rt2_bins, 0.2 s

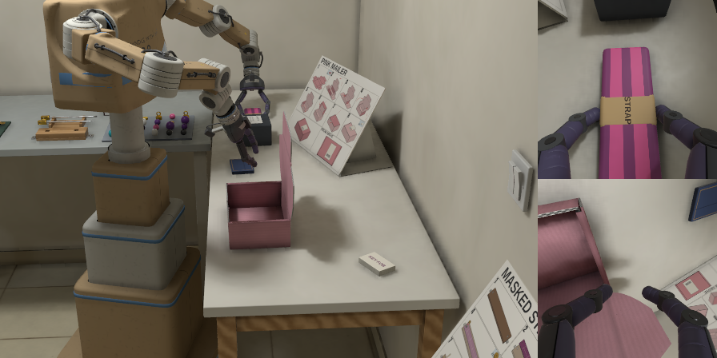R 420 -115 150, 33 38 -86, -11 93 36, 34, tips 0 -26 146, 0 25 147. L 256 589 16, 16 -52 -84, -96 -28 0, 61, tips 0 40 146, 0 -38 147. Base. Camera 876 -2042 960, -19 89 -41, 98 21 -1

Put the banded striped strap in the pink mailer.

0 128 128 128 128 128 128 185 128 128 128 128 128 128 128 128 128 128 128 128 165 128 119 126 128 143 124 128 128 128
